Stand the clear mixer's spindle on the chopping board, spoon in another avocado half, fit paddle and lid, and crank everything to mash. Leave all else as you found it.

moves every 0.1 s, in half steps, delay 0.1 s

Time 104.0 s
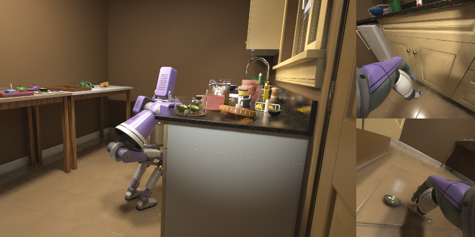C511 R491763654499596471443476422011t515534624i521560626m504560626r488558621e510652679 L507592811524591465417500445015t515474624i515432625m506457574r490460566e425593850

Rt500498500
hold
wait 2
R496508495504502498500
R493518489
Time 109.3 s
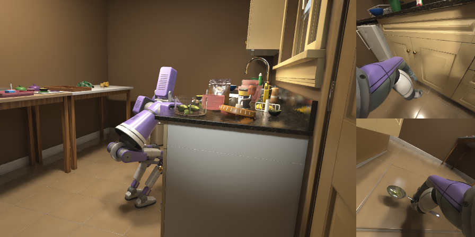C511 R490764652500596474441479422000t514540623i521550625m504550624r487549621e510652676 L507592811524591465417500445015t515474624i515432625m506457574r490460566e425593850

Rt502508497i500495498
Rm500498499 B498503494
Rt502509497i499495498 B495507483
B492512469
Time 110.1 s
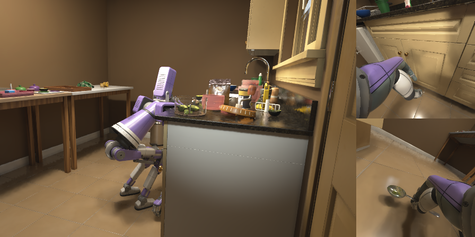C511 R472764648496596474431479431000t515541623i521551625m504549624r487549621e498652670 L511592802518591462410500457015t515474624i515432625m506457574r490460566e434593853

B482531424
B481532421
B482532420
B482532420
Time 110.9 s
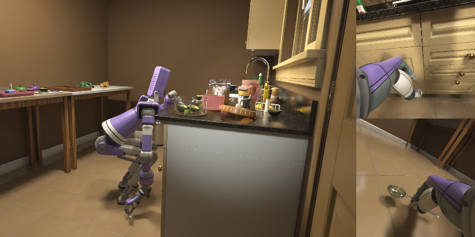C511 R416764650486596478408479467000t515542623i521551625m504549624r487549621e449652659 L517592773501591458400500499015t515474624i515432625m506457574r490460566e468593851

B489517456
B492512467
B495507480
hold
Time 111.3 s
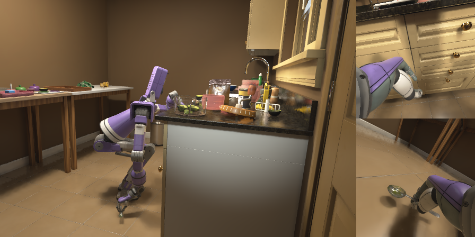C511 R401764654483597480405479478000t515542623i521551625m504549624r487549621e433652660 L516592765496591458401501511015t515474624i515432625m506457574r490460566e478593848

hold
hold
hold
hold
hold
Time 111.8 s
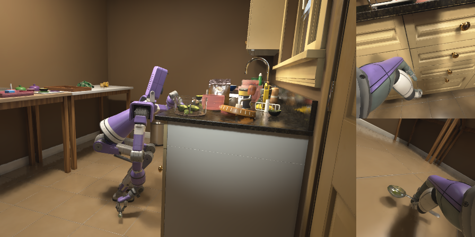C511 R400764655483596480405479478000t515542623i521551625m504549624r487549621e432652660 L516592765496591458401501512015t515474624i515432625m506457574r490460566e479593848

R500496500 L500496500
R500490500e499490495 L500490500e502494497
R498482499e498484492 L500482500e503490495
R498476499e499478490 L500476500e503484495
R500470500e498472487 L498470499e501476494
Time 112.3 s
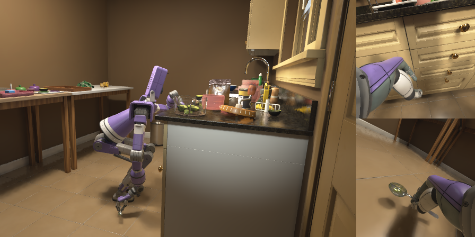C511 R400762655483596480405479478000t515542623i521551625m504549624r487549621e431650659 L516590765495591458401500512015t515474624i515432625m506457574r490460566e480592847

R502462501e496464486 L498460499e501468494
R502454501e494458483 L497452501e500462493
R503448499e493454480 L499448502e500460493
R501448498r501501500e494452483 L500448500e500456493
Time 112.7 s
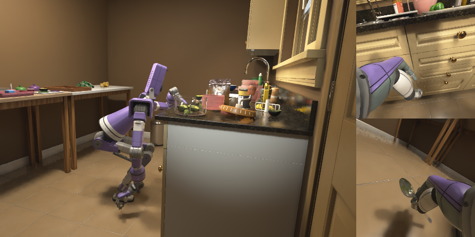C511 R400754655483597480405479478000t515542623i521551625m504549624r487549621e431643656 L516582765495591458401500512015t515474624i515432625m506457574r490460566e480586846

R502454501r500499500e496454491 L500452500e497458494
R503456499e495456497 L500454500e493458496
R502458501501500498500r500499500e495458501 L500456500e490460497
R500458500r500499500e494456506 L500456500501500498500e488458497
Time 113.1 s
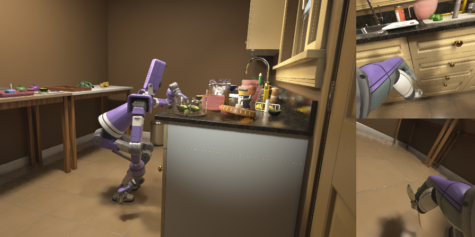C511 R401744655483597480405479478000t515542623i521551625m504550624r487548621e430633653 L516572765495591458401500512015t515474624i515432625m506457574r490460566e480577845

R500454500e494454506 L498454499e488454497
R502452501e494452506 L498452499e488454497
R500454500r500499500e493454508 L500452500e488454497
R502456501e493454512 L500456500e485454498
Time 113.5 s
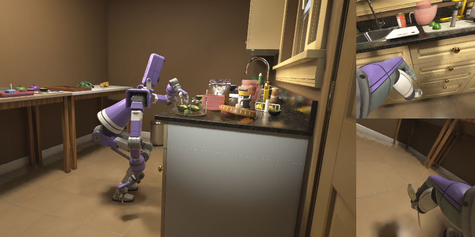C511 R401734655484597480405480478000t515542623i521551625m504550624r487547621e428624654 L515562765496591458401501512015t515474624i515432625m506457574r490460566e477567844

R502456501e494456510 L500458500e485456498
R503454499r500499500e494454506 L500454500e488454497
R500456500t501506498i500495498e493454508 L500454500498500499500e488456497
R500458500t501504499i500496499m500499500e494456510 L500456500e487456499
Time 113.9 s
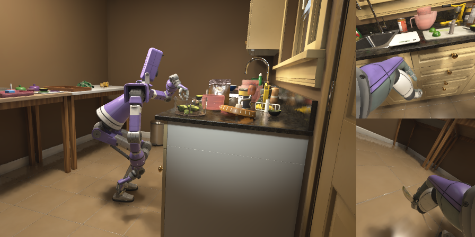C511 R402725655484597480405480478000t515542623i521551625m504550624r487546621e427614656 L515552765496591458401501512015t515474624i515432625m506457574r490460566e475557843

R500458500t501502499i500497499e496458511 L500460500e487456499
R500456500t501502500m500500501e494456506 L500458500e490456497
R500456500e494456506 L500456500e491456495
R500458500e495458509 L502458501e490456497
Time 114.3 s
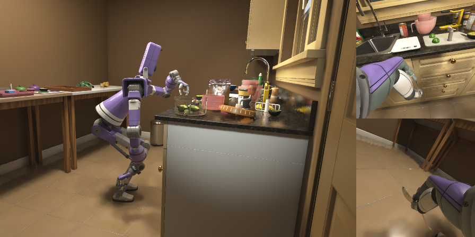C511 R402716655484597480405480478000t515540623i521550625m504549625r487546621e426604658 L515543765496591458401501512015t515474624i515432625m506457574r490460566e472548843

R500456500e496456507 L502456501e493454496
R500456500t501504499m500499499e496456507 L500458500e493456496
R498456499i500497499e496456502 L500456500e493456496
R500458500e495458504 L500458500e493458496
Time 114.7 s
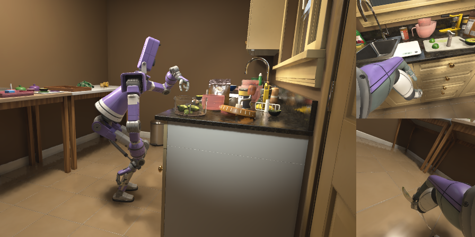C511 R402707655484597480405480478000t515540624i521550625m504550625r487546621e425595659 L516534765496591458401501512015t515474624i515432625m506457574r490460566e470539842

R500456500e495458501 L500456500e496458495
R500458500e497458505 L500460500e495458497
R498458499e498458503 L500460500e495458497
R500456500e497458501 L502458501e496458495
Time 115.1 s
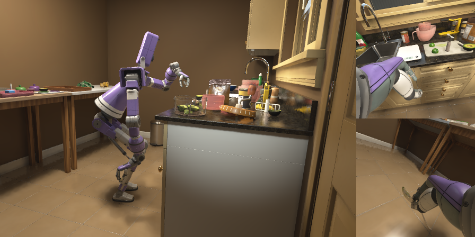C511 R401698655484597480405480478000t515541624i522551625m504549625r487546621e424586659 L516525765496591458401501512015t515474624i515432625m506457574r490460566e469530841

R500452500e498456496 L502452501e499454495
R500456500e498458499 L500456500e498456496
R500456500e497458498 L500456500e498456496
R500456500e497458498 L500458500e498458496
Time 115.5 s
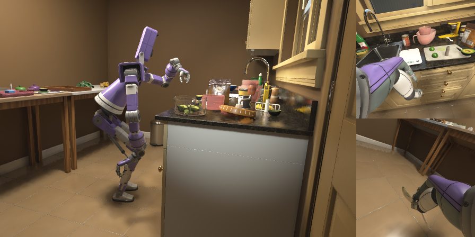C511 R401688655484597480404480478000t515541624i522551625m504549625r487546621e423577659 L516516765496591458401501512015t515474624i515432625m506457574r490460566e468522840

R498454499e498456496 L500456500e499458495
R498454499e498456499 L500456500e499458495
R500454500e498456499 L500454500e499456495
R500454500e498456499 L500454500e498454496
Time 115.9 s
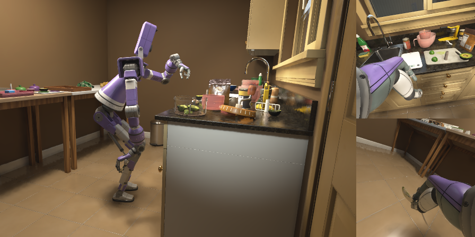C511 R401679655484597480405480478000t515541624i522551625m504549625r487546621e423568658 L516507765496591458401501512015t515474624i515432625m506457574r490460566e467513840

R500458500499500502500e497458505 L500460500e498456496
R497464501e496464514 L502468501e495462497
R497472501e498470520 L502474501e495468497
R497478501e498476511 L500478500500500500500e498478496
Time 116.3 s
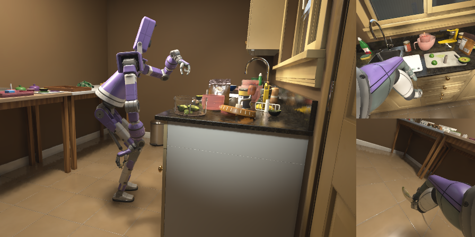C511 R401670655483597480405479478000t515541624i522551625m504549625r487546621e422559660 L516498765496591458401501512015t515474624i515432625m506457574r490460566e466504839

R499486502e498486503 L500488500e500488496
R498492499e499494497
L500498500
hold
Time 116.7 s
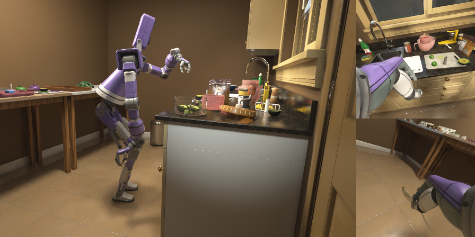C511 R400667655483596480405479478000t515541624i522551625m504549625r487546621e422556661 L516496765496591458401501512015t515474624i515432625m506457574r490460566e466502839

hold
R505486487503496502500
R512472472509490505500
R521458457513484505500i499496499
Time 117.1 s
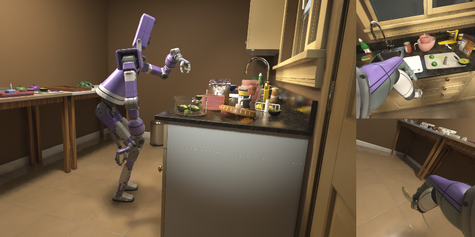C511 R401665653483597481405478476000t515541624i522551625m504549625r487546621e422555659 L516496765496591458401501512015t515474624i515432625m506457574r490460566e466502839

R526448448517482507500 L500498500501500503500
R527442442518480508500t501505498i499495498
R525442441520478509500t501507498m501498500 L500500500500500500500
R525444441518480508500t501508497i499495497 L500500500
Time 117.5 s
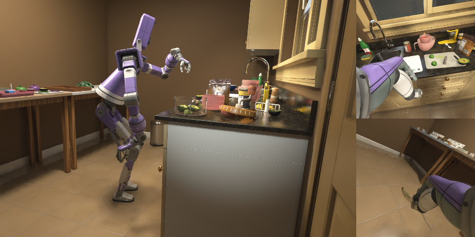C511 R406655643480597490411477461000t515540624i521550625m504549625r487546621e424546644 L516496765495591458401500512015t515474624i515432625m506457574r490460566e466501838

R526442439517480507500t501506498i500495498
R527442442513480505500t501505498i500496498m500499499
R526442443511480504500t501503499i500496499
R528440440509480505500
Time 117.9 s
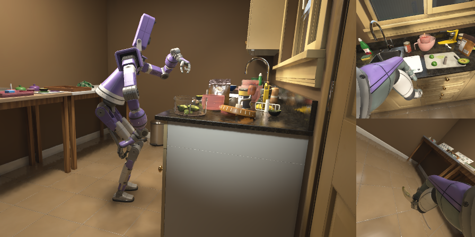C511 R410644632476597497418478447000t515541624i521550625m505549625r487546621e425535631 L516496765495591458401501512015t515474624i515432625m506457574r490460566e466501838

R529438438509482505500i499497499
R527438437505482503500
R527438437503482502500
R529436438502482501500
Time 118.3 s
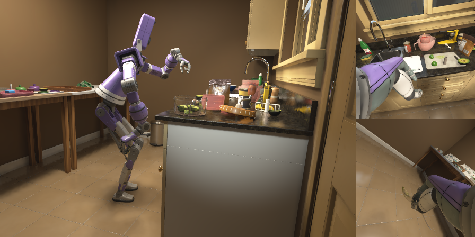C511 R417630618473596499428479434000t515540624i521550625m504549625r487546621e425522622 L516496765495591458401501512015t515474624i515432625m506457574r490460566e466501838

R530434437500482500500
R528434440500482500500
R528432440500482500500
R527430446500482500500
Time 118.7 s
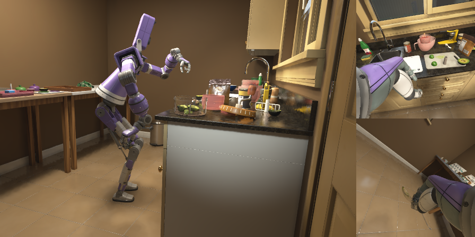C511 R423616605473596496437480425000t515540624i521550625m504549625r487546621e423510616 L516496765495591458401501512015t515474624i515432625m506457574r490460566e466501838

R525428450500480500500
R524424454500480500500
R524418459498482499500
R523416465498482499500
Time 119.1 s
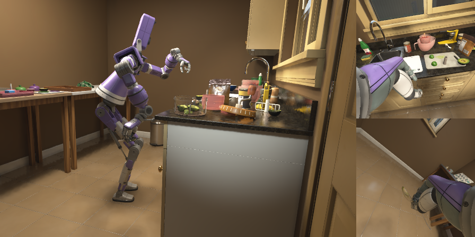C511 R428600595474596493448480417000t515540624i521550625m504549625r487546621e419497612 L516496765495591458401501512015t515474624i515432625m506457574r490460566e466501838

R523416469500482500500
R521412475500480500500
R518412481500482500500
R517410487500482500500
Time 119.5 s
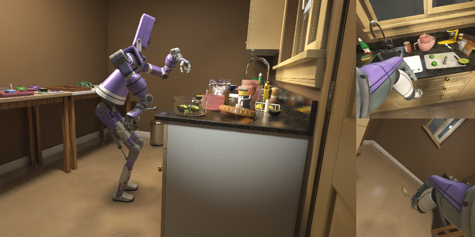C511 R433582589476596489460479411000t515540624i521550625m504549625r487546621e412483611 L516496765495591458401501512015t515474624i515432625m506457574r490460566e466501838

R517408491500482500500e456438509
R516408493500482500500
R513416494500484500500t501504499i500496499
R508446498500490500500
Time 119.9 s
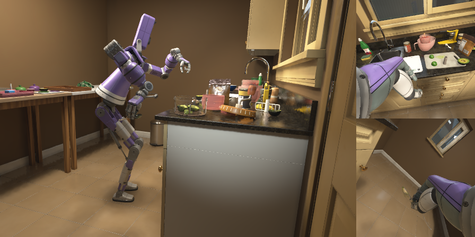C511 R436563586477596486472479406000t515540624i521550625m504549625r487546621e404469612 L516496765495591458401501512015t515474624i515432625m506457574r490460566e466501838

hold
hold
hold
hold
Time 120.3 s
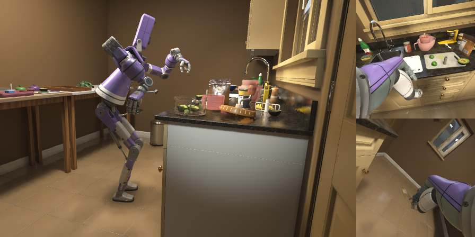C511 R437559586478596485475479406000t515540624i521550626m504549625r487546621e401464614 L516496765495591458401501512015t515474624i515432625m506457574r490460566e466501838

R506462497500492500500
R512424495500484500500
R515406495500482500500e457446526
R515406497500482500500e456452528
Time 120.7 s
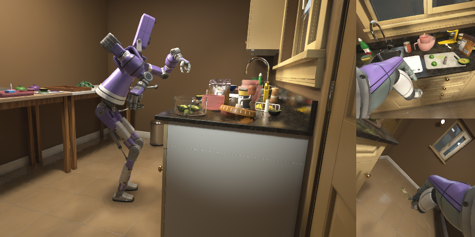C511 R438549586479596483481479404000t515540624i521550626m504549625r487546621e398460616 L516496765495591458401501512015t515474624i515432625m506457574r490460566e466501838

R519406495500482500500e458456529
R524412495500482500500e465462528
R535416495500480500500e475472523
R549424496502478501500e487482514
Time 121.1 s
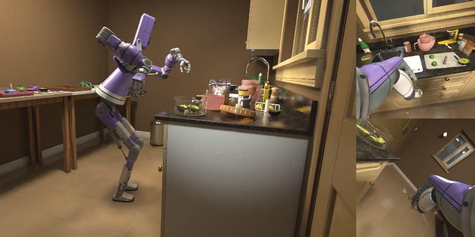C511 R443530585481596480494479402000t515540624i521550626m504549625r487546621e389450621 L516496765495591458401500512015t515474624i515432625m506457574r490460566e466501838

R560436496500478500500e503494502
R568450495500478500500e516504493
R575466498500480500500e526514483
R578478497501482498500
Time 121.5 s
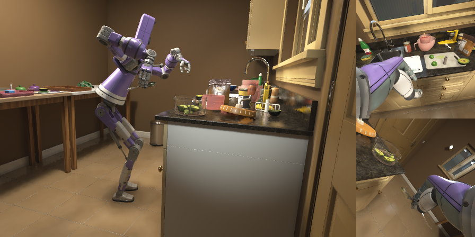C511 R456517584484596478510479403000t515540624i521550626m504549625r487546621e390449622 L516496765495591458401501512015t515474624i515432625m506457574r490460566e466501838

R583490497500482500500
R583498497498482499500t501505499
R584502498498484499500
R584502498501484498500e552552475
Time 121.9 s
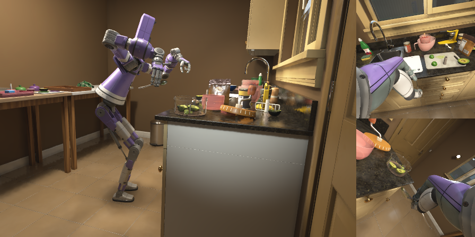C511 R473516583487596476522480405000t515540624i521550626m504549625r487546621e399454617 L516496765496591458401501512015t515474624i515432625m506457574r490460566e466501838

R586502499500482500500t501504499e554564476
R586502499498482499500t501505498e554572478
R584502498498484499500e557586482
R584502498499484497500t501506498i499495498
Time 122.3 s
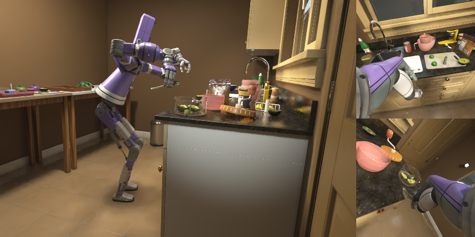C511 R491516583489596475533480408000t515540624i521550626m504549625r487546621e410467612 L516495765496591458401501512015t515474624i515432625m506457574r490460566e466501838

R583504497499484497500t501507498
R583504497500484500500t501508497m500498499
R583504497500484500500t502509497i499494498
R585502501498484499500t502510496i499493497
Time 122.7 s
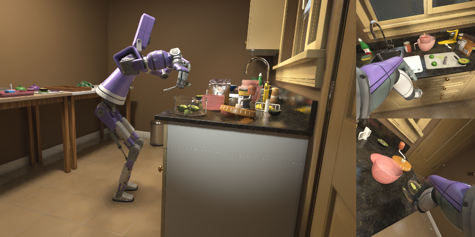C511 R508517582492597475543481412000t514541624i521550625m504549625r487546621e426493612 L516496765496591458401501512015t515474624i515432625m506457574r490460566e466501838

R578508501497484498500e561520522
R569516501497486498500m500497499e547508518
R548526498497490498500e528506512
R529536498
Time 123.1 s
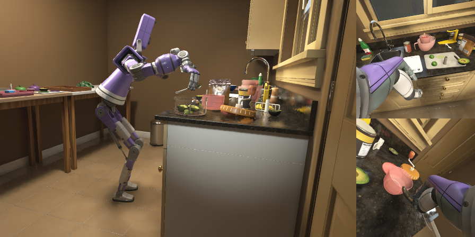C511 R523520582495596474552480417000t514542623i520550625m504549625r487546621e440500618 L516495765496591458401501512015t515474624i515432625m506457574r490460566e466501838

R512538500
R503532499t502508498i500494498m500498499
R500520500t501504499i500496499m500499500
Rt501503500
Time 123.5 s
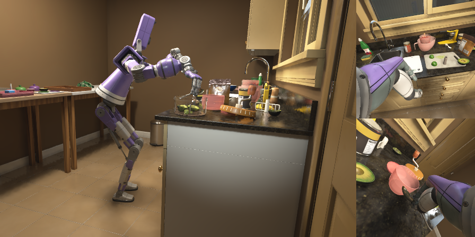C511 R526527582496596473553479418000t514541624i521550625m504548625r487546621e441502619 L516496765495591458401501512015t515474624i515432625m506457574r490460566e466501838

Rt501504499
hold
R500500500i500495498
R500510507501500503500
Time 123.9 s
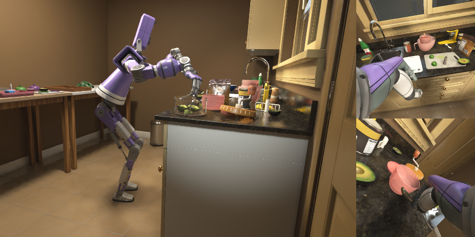C511 R526527582496596473553479418000t514540624i521550626m504548625r487546621e441502619 L516496765495591458401501512015t515474624i515432625m506457574r490460566e466501838

R501522514500500507500
R501530519499500509500
R499532518499500509500e503500502
R499528513499500506500e504496500
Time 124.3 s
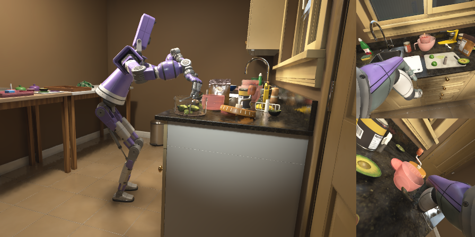C511 R526532585492596473554482418000t514540624i521550625m504548625r487546621e442504620 L516496765495591458401501512015t515474624i515432625m506457574r490460566e466501838

R500520507500500504500
R500518504
R501516503
R500516500
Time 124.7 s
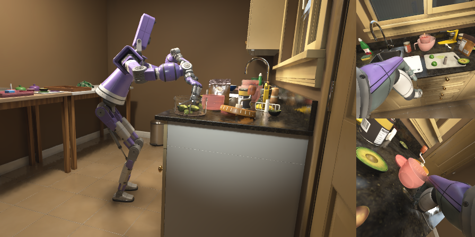C511 R525537587489596473554483418000t514540624i521550625m504548625r487546621e442504620 L516496765495591458401501512015t515474624i515432625m506457574r490460566e466501838

R500516500
R500516500
R500514500
hold
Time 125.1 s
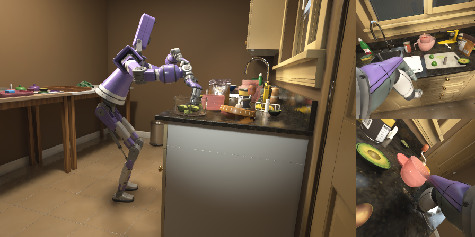C511 R526540587489596473554483418000t514540624i521550625m504548625r487546621e442505620 L516496765495591458401501512015t515474624i515432625m506457574r490460566e466501838

hold
R500500500
Rt501506498m500498499
Rt501505498i499496498m500499499
Rt500502500i500499500m500499500
Rt500499500i500501500m500501500r500501500
